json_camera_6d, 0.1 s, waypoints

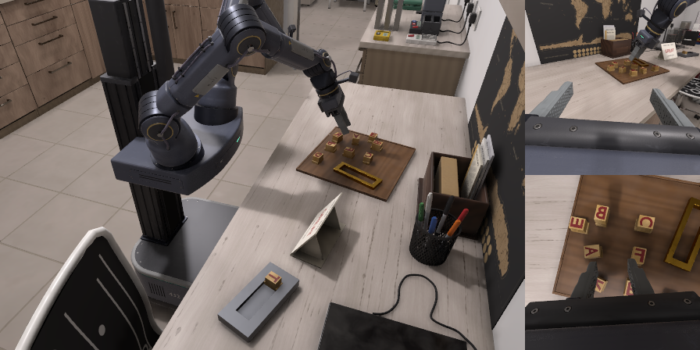R 263 -153 1227, 48 77 42, -26 58 -77, 42. L 177 -438 1518, 45 59 -67, -90 31 -32, 110. Base. Camera 1450, -1 -80 -60
{"right": {"position": [0.263, -0.153, 1.227], "rotation": [0.838, -0.261, -0.479, -0.262, 0.577, -0.773], "gripper": 0.042}, "left": {"position": [0.177, -0.438, 1.518], "rotation": [-0.022, -0.745, -0.667, -0.895, 0.312, -0.318], "gripper": 0.110}, "base": [0.000, 0.000, 0.000]}

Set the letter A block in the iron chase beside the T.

{"right": {"position": [0.282, -0.161, 1.263], "rotation": [0.840, -0.280, -0.465, -0.237, 0.582, -0.778], "gripper": 0.042}, "left": {"position": [0.177, -0.438, 1.518], "rotation": [-0.024, -0.744, -0.667, -0.895, 0.313, -0.317], "gripper": 0.110}, "base": [0.000, 0.000, 0.000]}
